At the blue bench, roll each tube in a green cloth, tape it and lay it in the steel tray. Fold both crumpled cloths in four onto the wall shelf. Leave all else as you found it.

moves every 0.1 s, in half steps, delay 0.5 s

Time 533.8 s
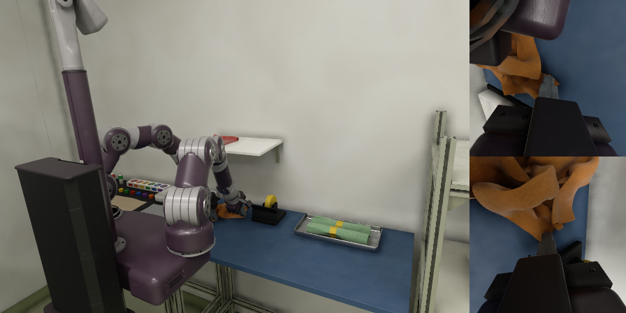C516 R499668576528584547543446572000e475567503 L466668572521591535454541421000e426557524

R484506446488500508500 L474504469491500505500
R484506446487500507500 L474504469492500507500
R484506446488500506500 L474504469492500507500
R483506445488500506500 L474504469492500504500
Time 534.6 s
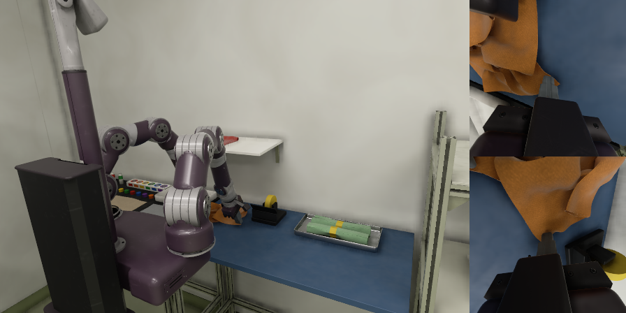C516 R494668558521591536546458578000e475557499 L457668562515595526452530418000e425551524

R484508443487500507500 L475504467491500505500
R484506443487500507500 L475504467491500505500
R484506443485500509500 L475504467491500508500
R484506446485500509500 L475504467491500508500
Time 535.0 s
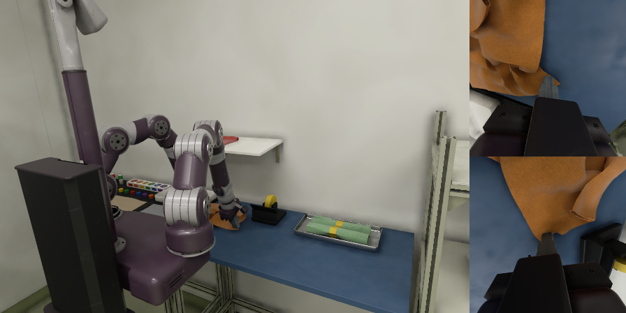C516 R491668548517594529548467581000e475552498 L452668556512597521451524416000e425548524

R484506446487500507500 L476504466491500505500
R483506445487500507500 L476504466491500505500
R482506442485500509500 L476504466491500505500
R482506442485498509500 L476504466489502507500
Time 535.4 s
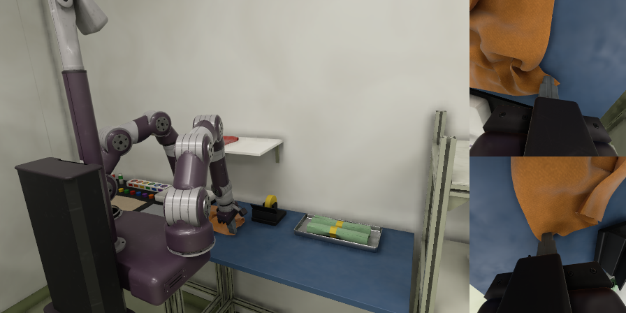C516 R487668536511597520549477584000e476547499 L447668549509599514450516415000e427545525

R483506445485498509500 L476504466489500507500
R485506452487500507500 L479504468491500505500
R487504459489500507500 L484504475492500504500
R491504472492500507500 L488504483
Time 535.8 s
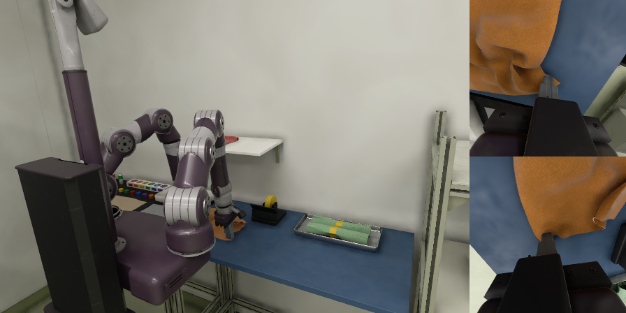C516 R484668527507599512550486585000e476544500 L443668543505600509450510414000e428543526

R496504486
R498504493
hold
hold
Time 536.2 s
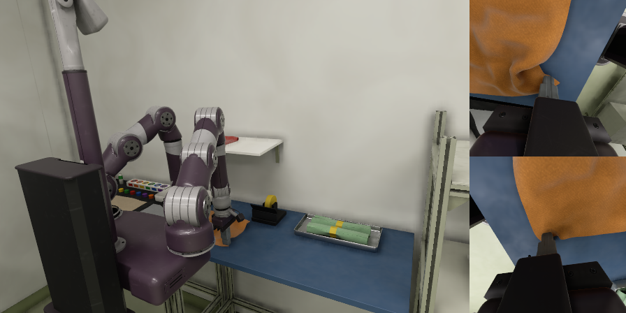C516 R481668517502600503551496586000e477542500 L439668537501600502449502414000e430542528

hold
hold
L495504496499504502500
R498504493500504500500 L493504497499512502500
